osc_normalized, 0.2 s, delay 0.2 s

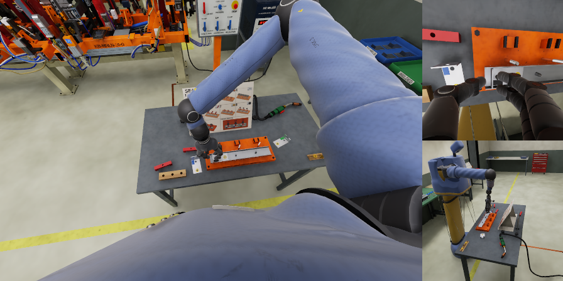R 492 -68 84, -1 -21 -98, -4 -98 21, 22, tips 0 -25 177, 15 19 178, -15 19 178. Base. Head -8 58. Camera 126 -14 845, 52 -7 -85, -14 -99 0

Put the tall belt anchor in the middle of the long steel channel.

[0.032, 0.112, 0.010, 0.030, -0.030, -0.412, 0.73, 0.000, 0.007, 0.001, 0.000, 0.000, 0.000, 0.000, 0.000, 0.000, 0.000, 0.000, 0.000, 0.000, 0.000]
